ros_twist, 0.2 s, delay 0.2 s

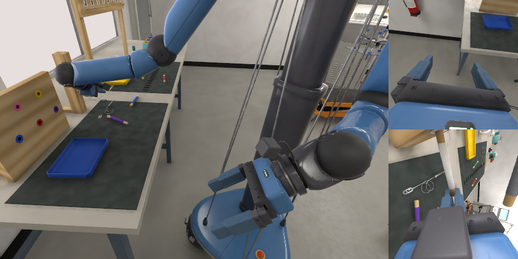R 333 -666 121, -63 -52 -57, -44 -37 82, 11. L 460 66 158, 59 -57 -57, -75 -66 -11, 94. Base. Camera 663 177 489, -61 -54 -57, -68 73 4

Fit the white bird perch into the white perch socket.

right_twist: {linear: {x: 0.000, y: 0.000, z: 0.000}, angular: {x: 0.00, y: 0.00, z: 0.00}}
right_gripper: {position: 0.000}
left_twist: {linear: {x: 0.000, y: 0.000, z: 0.000}, angular: {x: 0.00, y: 0.00, z: 0.00}}
left_gripper: {position: 0.094}
cmd_vel: {linear: {x: 0.000, y: 0.000}, angular: {z: 0.00}}
